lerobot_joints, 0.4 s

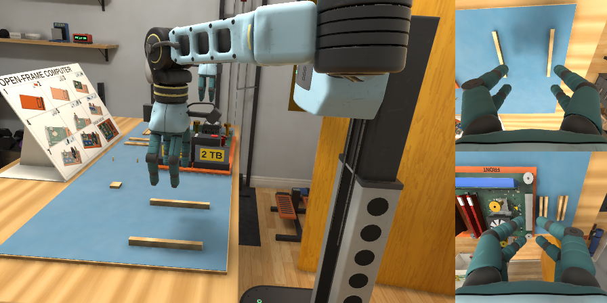R joints 93 79 -92 120 -89 91 -48, 399 -322 170, 0 0 -100, -2 -100 0, 15, tips 19 -16 131, 19 16 131, -19 15 131, -19 -16 131. L joints 113 75 -118 120 92 -81 -50, 406 308 147, 1 -1 -100, 5 100 -1, 69, tips 19 43 131, 19 -43 131, -19 -42 131, -19 43 131. Torso joints 745. Base. Camera 291 857 396, 1 -94 -35, -100 -4 6
{"right_j1.pos": 93.4, "right_j2.pos": 79.2, "right_j3.pos": -92.2, "right_j4.pos": 120.4, "right_j5.pos": -89.2, "right_j6.pos": 90.6, "right_j7.pos": -47.5, "right_grip.pos": 14, "right_thumb_x.pos": 19.0, "right_thumb_y.pos": -15.8, "right_thumb_z.pos": 131.2, "right_index_x.pos": 18.6, "right_index_y.pos": 15.7, "right_index_z.pos": 130.8, "right_middle_x.pos": -18.6, "right_middle_y.pos": 15.5, "right_middle_z.pos": 131.2, "right_ring_x.pos": -18.6, "right_ring_y.pos": -15.6, "right_ring_z.pos": 130.6, "left_j1.pos": 113.5, "left_j2.pos": 75.2, "left_j3.pos": -118.4, "left_j4.pos": 119.8, "left_j5.pos": 92.4, "left_j6.pos": -81.3, "left_j7.pos": -49.7, "left_grip.pos": 62, "left_thumb_x.pos": 18.9, "left_thumb_y.pos": 42.5, "left_thumb_z.pos": 131.2, "left_index_x.pos": 18.6, "left_index_y.pos": -42.8, "left_index_z.pos": 131.4, "left_middle_x.pos": -18.6, "left_middle_y.pos": -42.4, "left_middle_z.pos": 131.1, "left_ring_x.pos": -18.6, "left_ring_y.pos": 42.7, "left_ring_z.pos": 130.9, "t1.pos": 745.2, "forward.pos": 0.0, "left.pos": 0.0, "turn_left.pos": 0.0}

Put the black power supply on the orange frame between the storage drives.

{"right_j1.pos": 93.4, "right_j2.pos": 79.2, "right_j3.pos": -92.2, "right_j4.pos": 120.4, "right_j5.pos": -89.3, "right_j6.pos": 90.6, "right_j7.pos": -47.5, "right_grip.pos": 13, "right_thumb_x.pos": 19.0, "right_thumb_y.pos": -15.8, "right_thumb_z.pos": 131.2, "right_index_x.pos": 18.6, "right_index_y.pos": 15.8, "right_index_z.pos": 130.8, "right_middle_x.pos": -18.6, "right_middle_y.pos": 15.5, "right_middle_z.pos": 131.1, "right_ring_x.pos": -18.6, "right_ring_y.pos": -15.7, "right_ring_z.pos": 130.6, "left_j1.pos": 113.0, "left_j2.pos": 76.2, "left_j3.pos": -118.6, "left_j4.pos": 119.0, "left_j5.pos": 91.4, "left_j6.pos": -81.9, "left_j7.pos": -51.3, "left_grip.pos": 62, "left_thumb_x.pos": 18.8, "left_thumb_y.pos": 42.7, "left_thumb_z.pos": 131.2, "left_index_x.pos": 18.6, "left_index_y.pos": -43.1, "left_index_z.pos": 131.4, "left_middle_x.pos": -18.6, "left_middle_y.pos": -42.8, "left_middle_z.pos": 131.1, "left_ring_x.pos": -18.6, "left_ring_y.pos": 43.0, "left_ring_z.pos": 130.9, "t1.pos": 745.2, "forward.pos": 0.0, "left.pos": 0.0, "turn_left.pos": 0.0}
